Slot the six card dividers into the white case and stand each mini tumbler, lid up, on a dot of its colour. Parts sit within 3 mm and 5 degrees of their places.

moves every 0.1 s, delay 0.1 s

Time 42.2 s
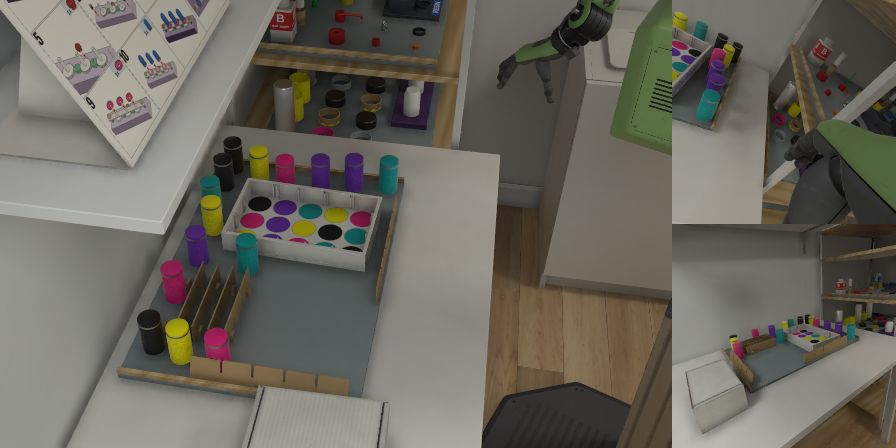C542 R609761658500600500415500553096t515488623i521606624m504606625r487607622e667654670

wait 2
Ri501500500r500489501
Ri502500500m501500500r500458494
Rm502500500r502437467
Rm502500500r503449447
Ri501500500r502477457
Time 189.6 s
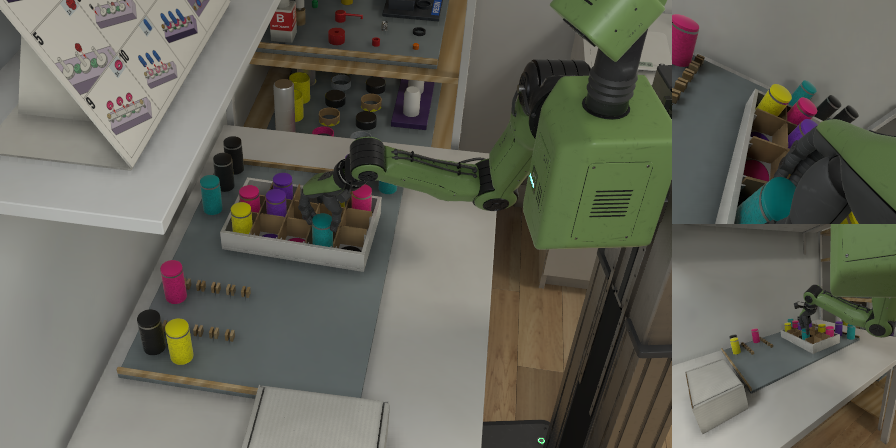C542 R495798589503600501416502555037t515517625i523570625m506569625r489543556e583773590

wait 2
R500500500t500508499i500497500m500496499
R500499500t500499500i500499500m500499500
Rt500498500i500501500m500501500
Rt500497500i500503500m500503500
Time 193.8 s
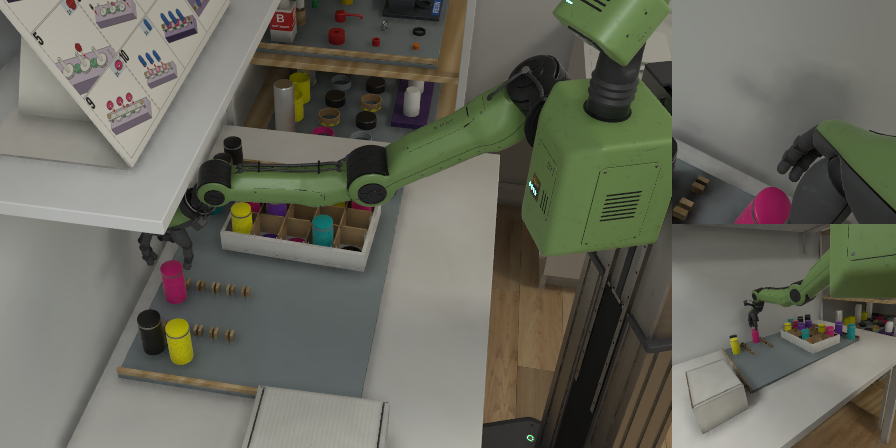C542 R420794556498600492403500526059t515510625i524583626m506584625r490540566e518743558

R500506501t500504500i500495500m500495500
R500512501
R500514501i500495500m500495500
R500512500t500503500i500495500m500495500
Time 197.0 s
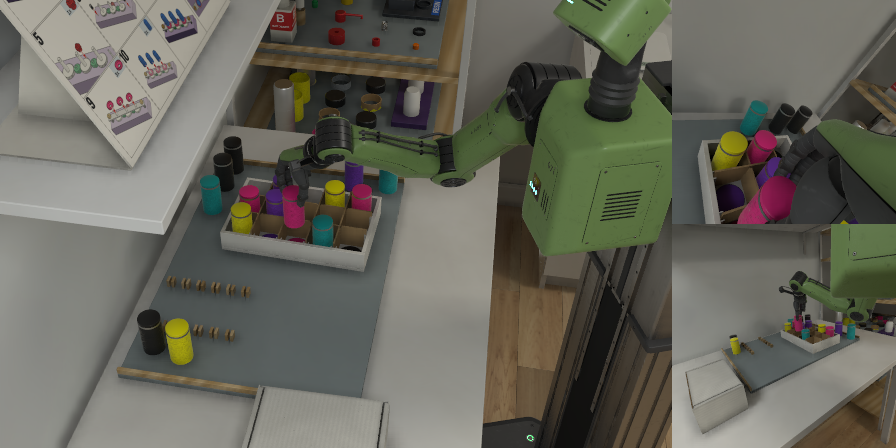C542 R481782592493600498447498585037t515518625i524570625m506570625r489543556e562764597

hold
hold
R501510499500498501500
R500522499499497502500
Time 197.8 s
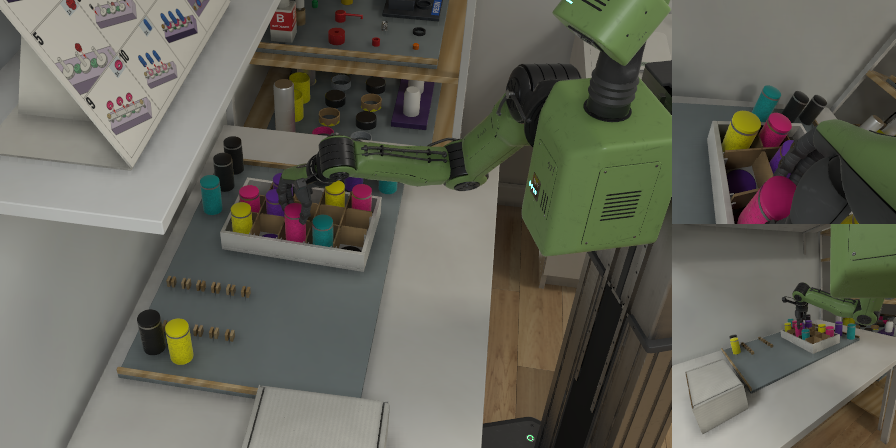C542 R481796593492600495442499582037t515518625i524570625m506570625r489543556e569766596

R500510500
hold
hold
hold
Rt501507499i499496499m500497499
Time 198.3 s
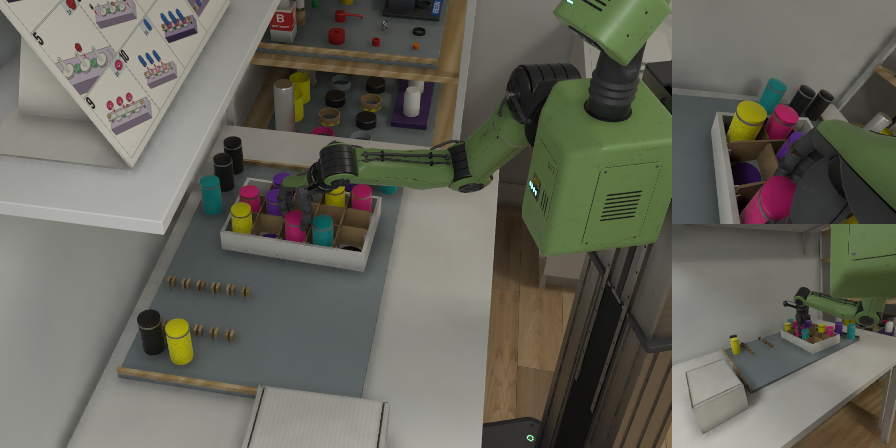C542 R481798593492600495441499581037t515518625i524570625m506570625r489543556e569767596

R500499500t501500500i500499500m500499500
Rt500498500i500501500m500501500
Rt500498500i500503500m500503500
Rt500497500i500504500m500504500
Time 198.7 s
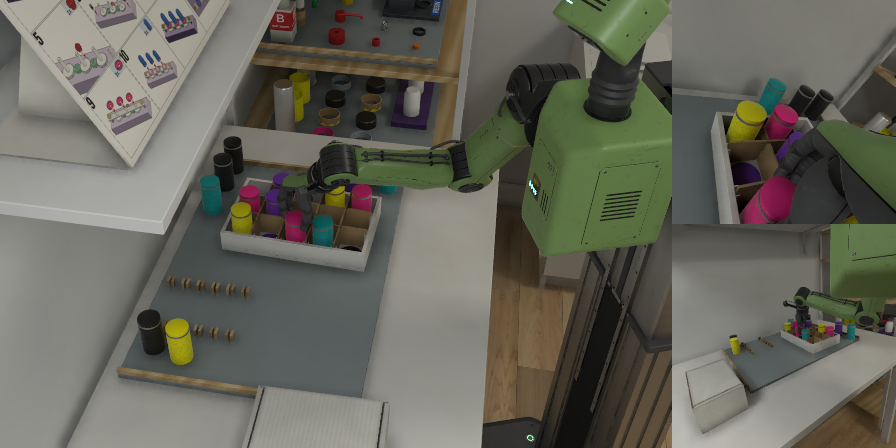C542 R481798593492600495441499581041t515516625i524572625m506571625r489543556e569767596

R500497500t500493500i500509500m500510500r500499502
R501488500501502500500i500510500m500511500r500499505
R502480502502503499500t500496500
R506480507504502496500t500499500r501499506
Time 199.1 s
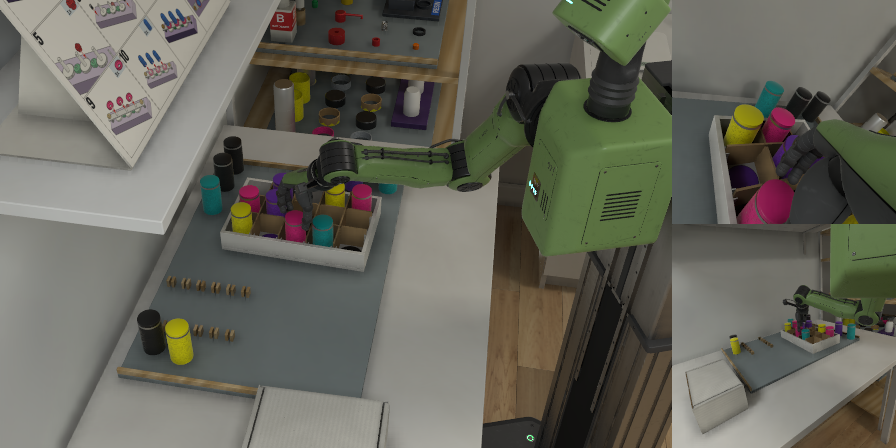C542 R481794593492600496443499582058t515509625i524582625m506583625r489542560e568766597

R510485513506500492500r501499505
R513492517508499490500t500501500r500499505
R513497518507498490500
R509499512505499493500
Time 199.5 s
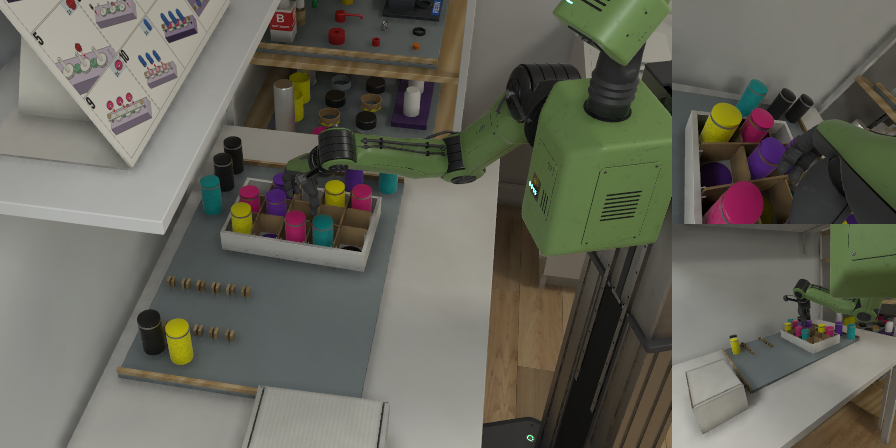C542 R487790600504600506442498582059t515510625i524583625m506584625r490540566e566763600

hold
hold
hold
B500500496
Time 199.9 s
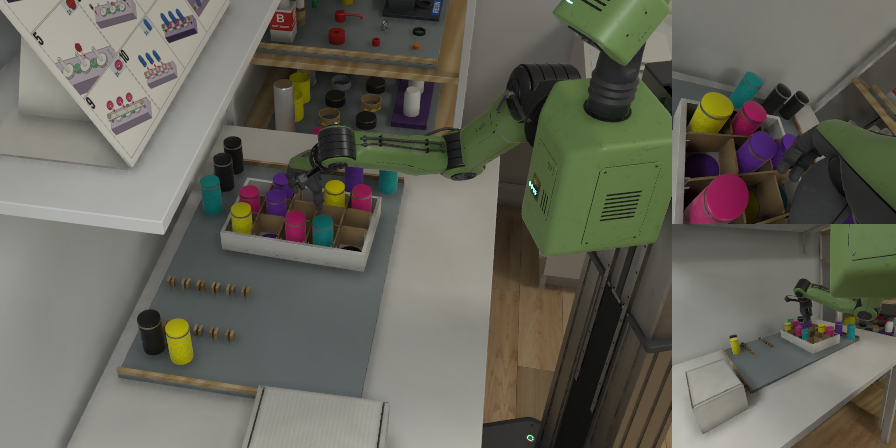C542 R488789601507599507442498581059t515510625i524583625m506584625r490540566e566763601

B500500485
B500500468
R501500501 B500500452
B500500440
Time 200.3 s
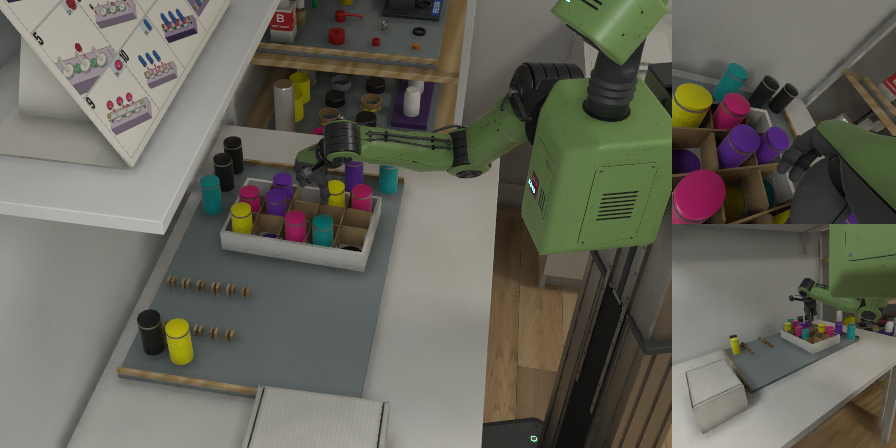C542 R495789611508599507449498586059t515510625i524583625m506584625r490540566e573763605

B500500432
B500500428
B500500430
B500500436
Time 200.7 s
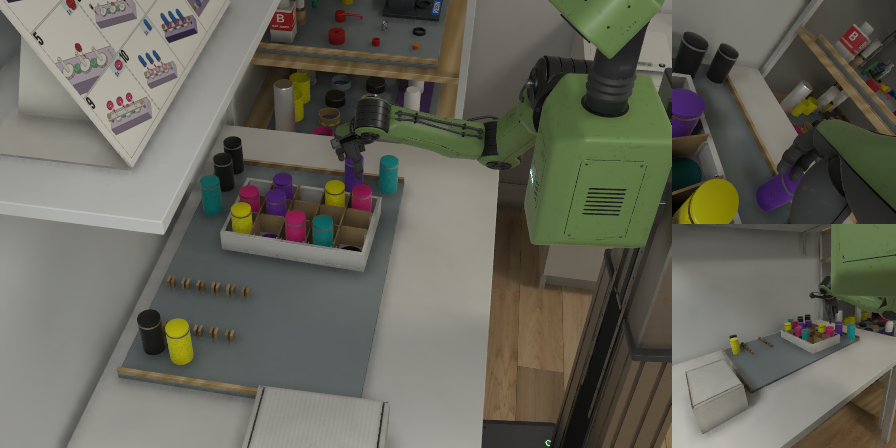C542 R514790631509599506465498594059t515510625i524583625m506584625r490540566e588763610

B500500446
B500500459
B500500475
hold
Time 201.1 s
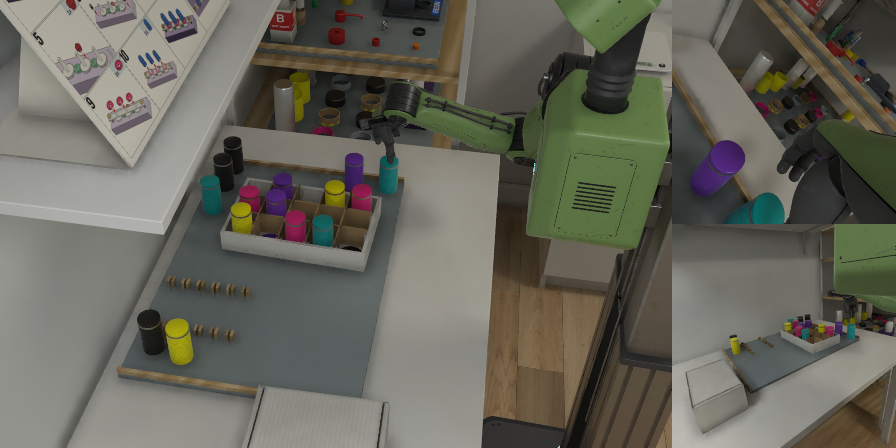C542 R533790645509599504480498598059t515510625i524583625m506584625r490540566e605763613

R499500499
hold
hold
hold
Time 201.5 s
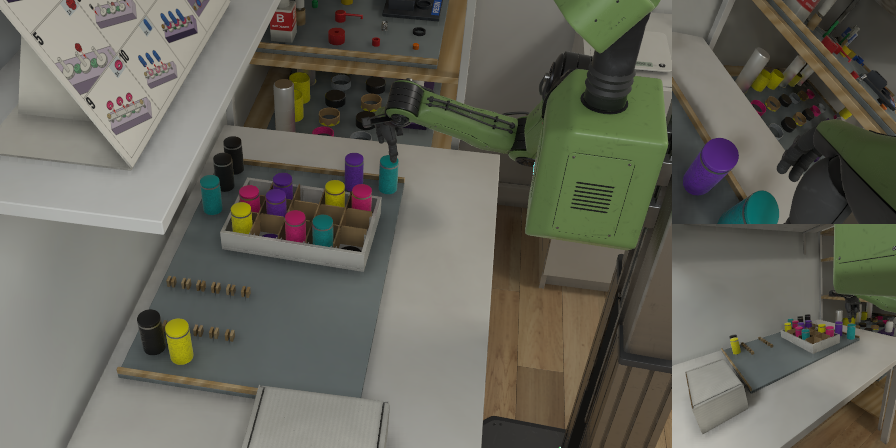C542 R533790644509599504480498598059t515510625i524583625m506584625r490540566e605763613

R502507502500501500500
R503515503
R502520502499500500500
R501519500499498501500
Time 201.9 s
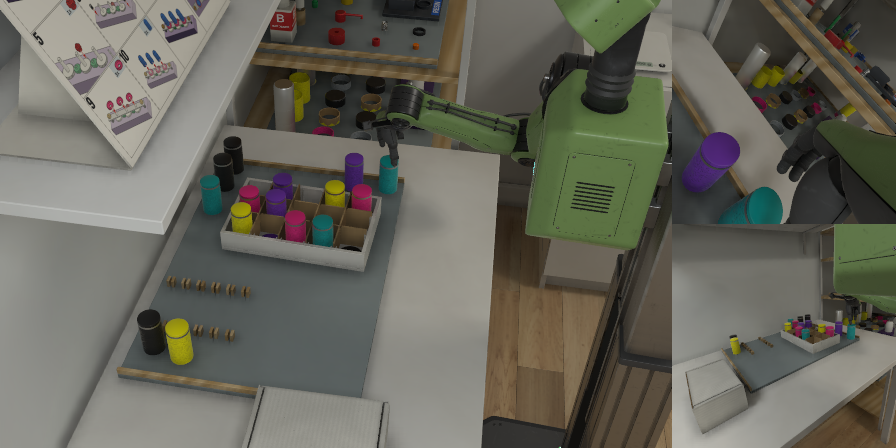C542 R534795645509600503480499598059t515510625i524583625m506584625r490540566e606764612

R500513499
hold
hold
hold
R500503500500500500500t500504500i499495500m500495500
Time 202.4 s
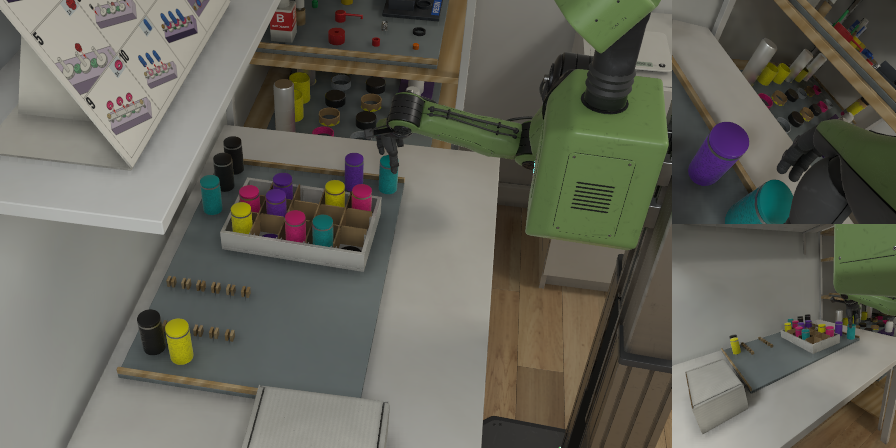C542 R534798645509600502478499598059t515510625i524583625m506584625r490540566e608764611

R500507500
R500507500500499500500t500504500i500495500m500495500
R500504500500499500500t500504500i500495500m500495500
Rt500504500i500495500m500495500
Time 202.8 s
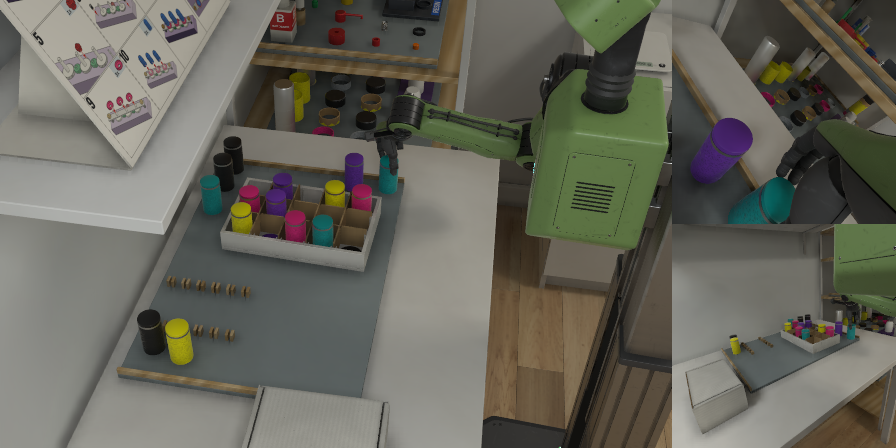C542 R534800645508600502478500597048t515514625i524577625m506578625r490540566e608765611

Rt500504500i500495500m500495500
Rt500504500i500495500m500495500
Rt500505500i500495500m500495500
Rt500500499i500499500m500495500
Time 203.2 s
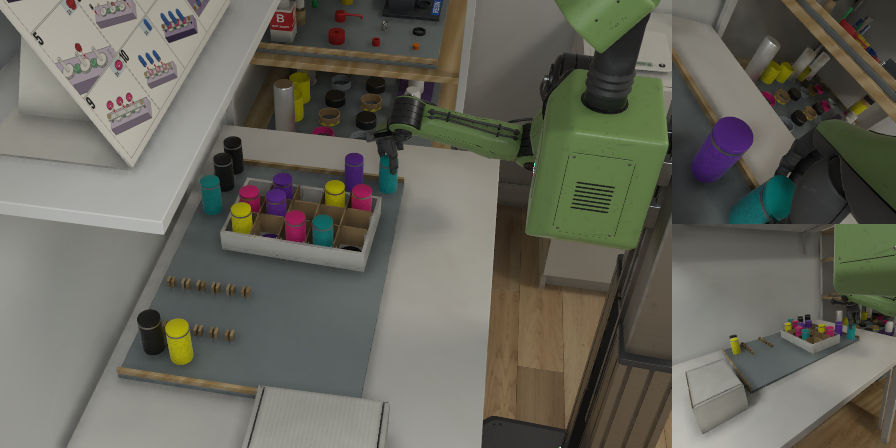C542 R534800645509600502478500597040t515517625i524572626m506572625r490540566e608765611

Rt500502500i500499500m500499500
Rt500508499i500497499m500498499r500500499
Rt501514498i499494499m500497499r500500497
Rt501515497i499493498m500495498
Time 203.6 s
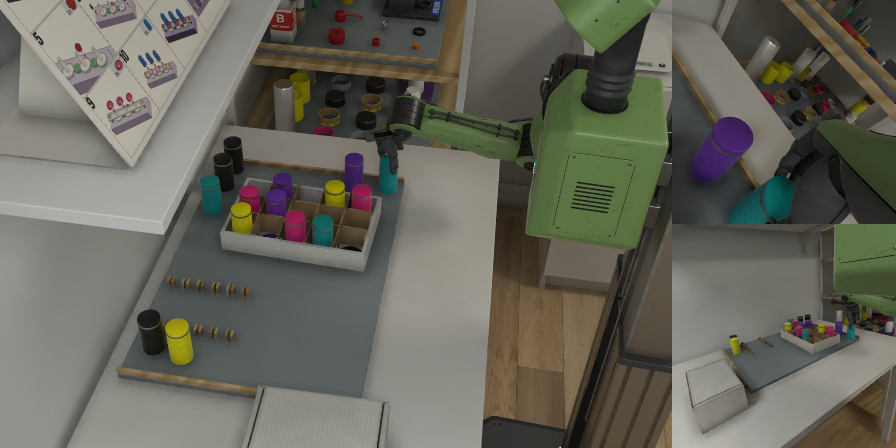C542 R534800645509600502478500597038t515518625i524572625m506571625r490540565e608765611

R500498500m500494498r500500497
R498486498t501514498i499491499m500493498r500500497
R495472496501500499500
R490459488501496499500r500500497
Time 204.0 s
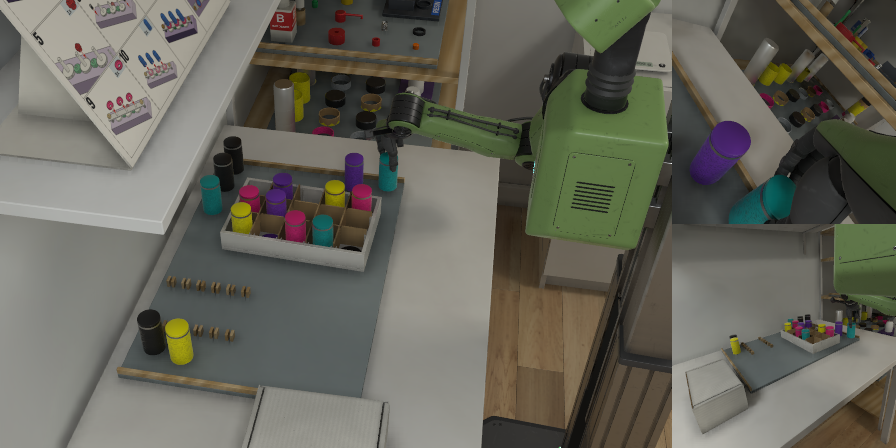C542 R533795645509600503478499597037t515519625i524571626m507571625r490540561e606764612

R486453478501490500500
R483455468501483500500t501515497i499492498r500501497
R482460461501477500500
R481468456500474500500
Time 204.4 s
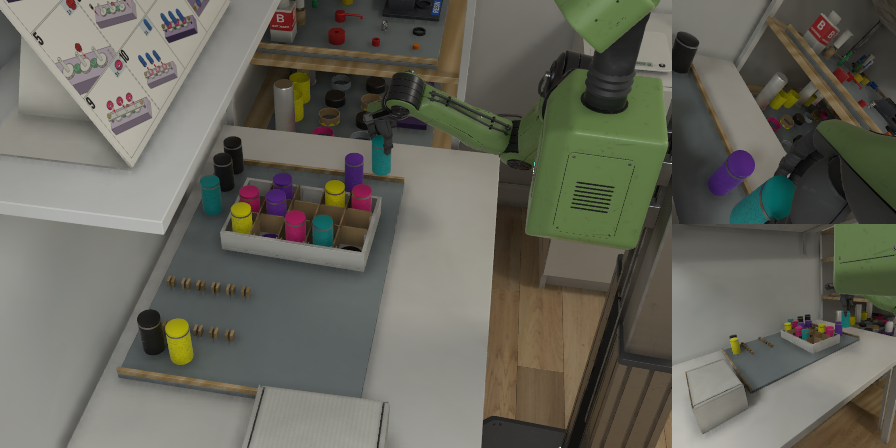C542 R526777633508599507456498590037t515519625i524571626m507570625r490541558e598765610

R482476455500473500500r500501498
R482483454500472499500
R482488453500472500500
R482495454500474500500
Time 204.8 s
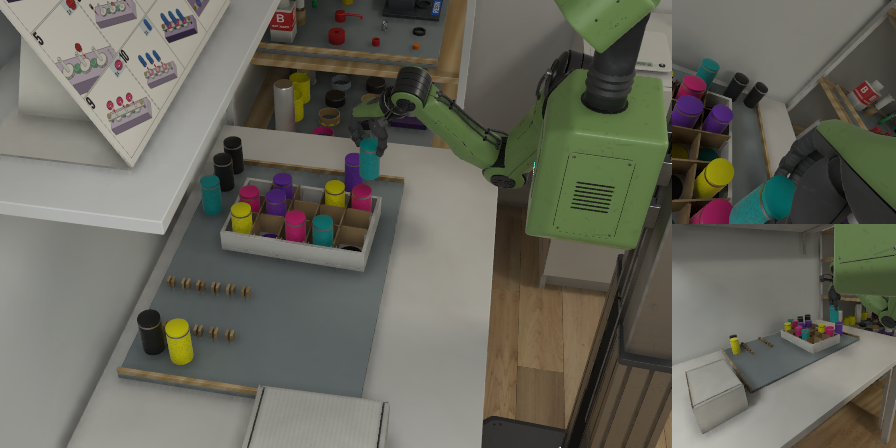C542 R519769614505599510425498566037t515519625i524571626m507570625r490542556e589770598

R484501458499477500500
R488513469499483499500
R492524481498490499500
R497531492498495499500
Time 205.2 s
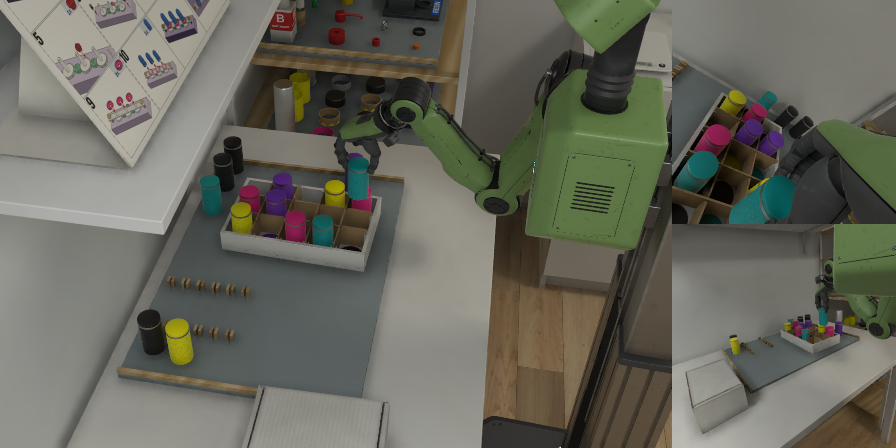C542 R514772601504599510411499545037t515519625i524571626m507570625r490542556e586774588

R499531498
R500520499
R500507499
hold
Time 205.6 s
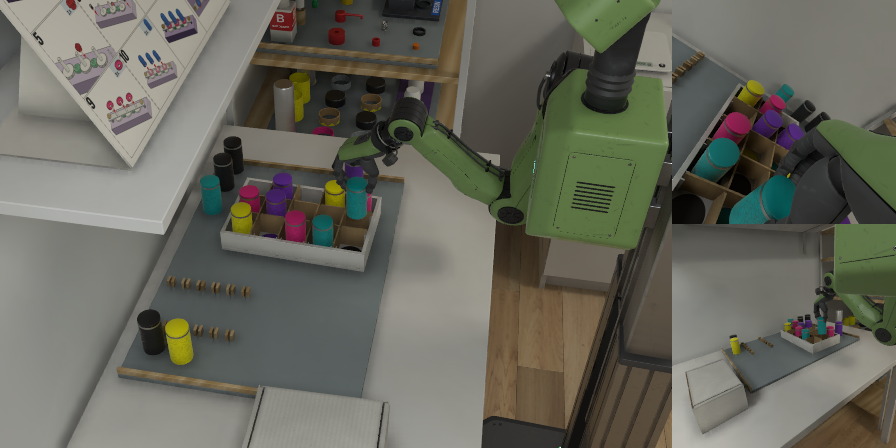C542 R513782600504600508410500543037t515519625i524571626m507570625r490542556e592777583

hold
R500511500500500501500
R501523500499500502500
R501531500
R501531500499499501500
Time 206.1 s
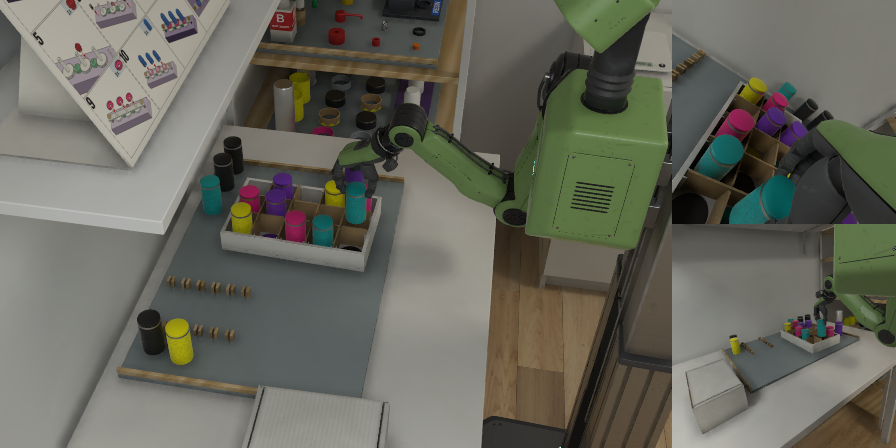C542 R513788600502600508410499543037t515519625i524571626m507570625r490542556e598778582

R500526500
R500518500500499500500
R500509500
hold
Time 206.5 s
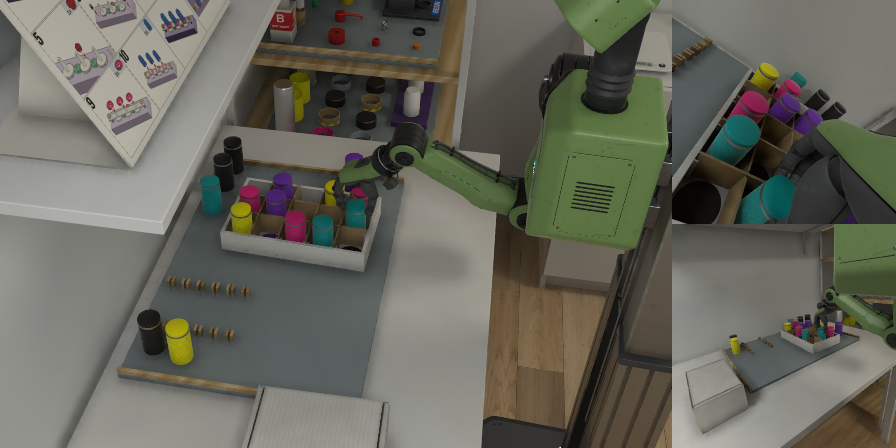C542 R513797600502600507409499542037t515519625i524571626m507570625r490542556e602778580

hold
Rt501511499i500494499m499495499r500501500
R500499500t500504500i500498500m500498500r500501500
Rt500499500i500501500m500501500r500499500
Rt500498500i500502500m500502500r500499500
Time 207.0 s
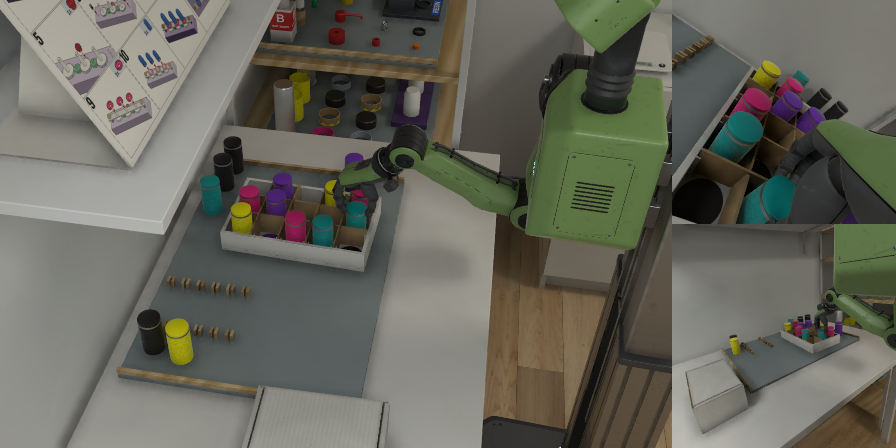C542 R513798600502600507409499541039t515518625i524572626m506571626r490543556e602778580

R499499500t500497500i500503500m500504500
R499496500t500496500i500504500m500504500
R500486500500501500500t500491500i500511500m500511500r500499504
R500476501500502500500t500495500r500498506
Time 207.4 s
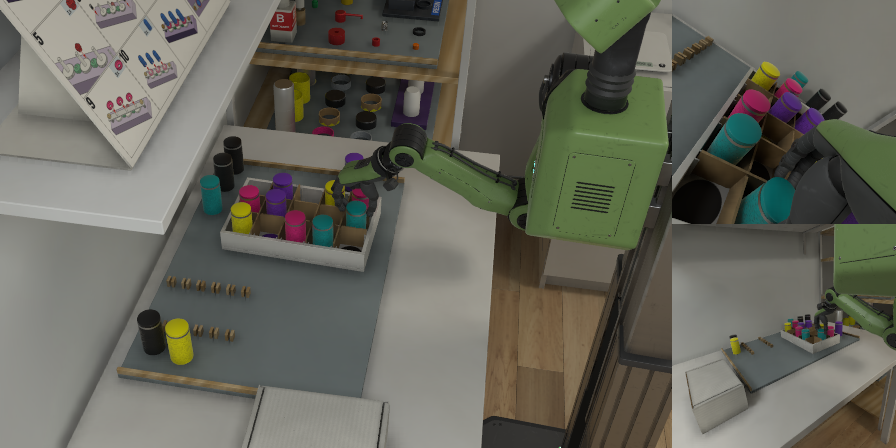C542 R513797600502600507409499542047t515514625i524576626m506575626r490542556e602778580

R498477511500506499500r500499508
R496486523500511498500i500501500
R495497539500516497500r500500504
R495504551500520497500
